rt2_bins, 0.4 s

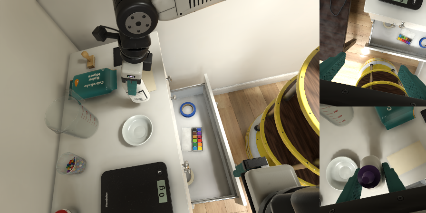R 838 -134 758, 33 -6 -94, -18 -98 0, 41. L 625 225 835, 0 0 -100, 0 -100 0, 110. Camera 707 181 1203, 12 -44 -89, -97 13 -20

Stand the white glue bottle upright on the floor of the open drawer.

0 87 141 131 128 128 148 183 128 128 128 128 128 128 0
